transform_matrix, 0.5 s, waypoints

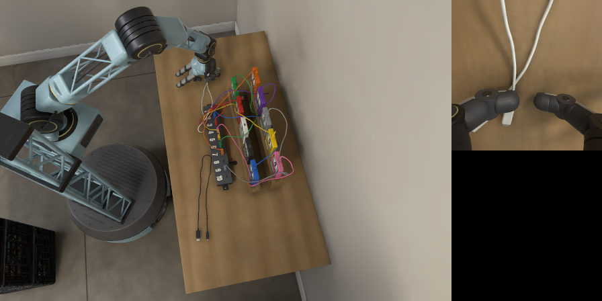R 604 -357 11, -1 7 -100, -50 87 6, 16, tips 0 -21 158, 30 125 157, 0 18 160, -30 125 157. Base. Camera -185 -818 1420, 32 14 -94, 39 -92 0
matrix: -0.868 -0.496 -0.010 0.604 -0.496 0.866 0.066 -0.357 -0.024 0.062 -0.998 0.011; gripper: 0.016; thumb: 0.000 -0.021 0.158; index: 0.030 0.125 0.157; middle: 0.000 0.018 0.160; ring: -0.030 0.125 0.157
base: 0.000 0.000 0.000

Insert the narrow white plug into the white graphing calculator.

matrix: -0.868 -0.496 -0.012 0.612 -0.496 0.866 0.068 -0.358 -0.024 0.065 -0.998 0.029; ring: -0.030 0.125 0.156
